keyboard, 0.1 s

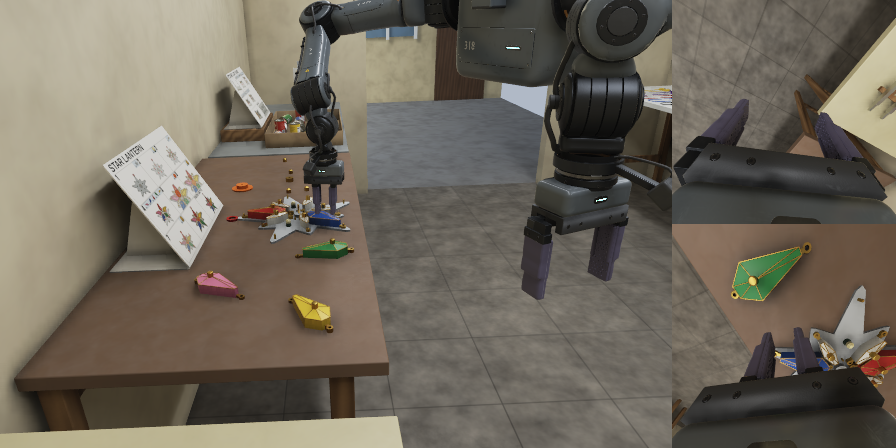R -43 454 1173, -1 100 0, -99 -1 17, 29. L 271 301 521, 0 100 0, -93 0 -36, 94. Base. Camera 545, -1 39 92, 100 4 0

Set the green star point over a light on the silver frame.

R> d6 f2 s23 q5
